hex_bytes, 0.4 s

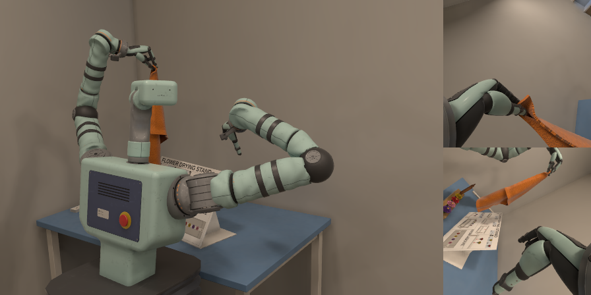R 27 328 1555, 11 89 45, -43 -36 83, 60, tips 13 -11 103, 13 88 104, 5 36 63. L -256 79 1801, 48 82 32, -81 55 -22, 0, tips 13 -35 106, 13 -48 107, 5 -38 52. Base. Camera 746, -1 21 98, 100 2 0

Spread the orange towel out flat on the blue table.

7F97FC8038008008004158008008008008008008008008008027F9805800800800FFF8008008008008008008008008008241D7872
